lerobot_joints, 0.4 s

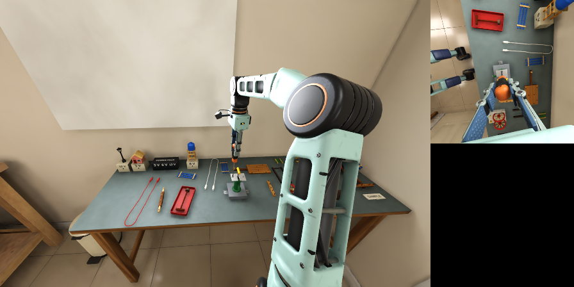R joints 36 25 40 79 -16 80 -88, 544 -77 298, 3 -1 -100, 100 3 3, 32. Torso joints 306. Base. Camera 7 119 666, 84 -16 -51, -18 -98 0
{"j1.pos": 35.9, "j2.pos": 25.3, "j3.pos": 39.6, "j4.pos": 78.6, "j5.pos": -16.3, "j6.pos": 80.2, "j7.pos": -88.2, "grip.pos": 23, "t1.pos": 305.8, "forward.pos": 0.0, "left.pos": 0.0, "turn_left.pos": 0.0}

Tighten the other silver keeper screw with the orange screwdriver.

{"j1.pos": 29.5, "j2.pos": 24.3, "j3.pos": 30.5, "j4.pos": 78.3, "j5.pos": -13.2, "j6.pos": 79.9, "j7.pos": -37.1, "grip.pos": 0, "t1.pos": 305.0, "forward.pos": 0.1, "left.pos": -0.2, "turn_left.pos": 0.0}
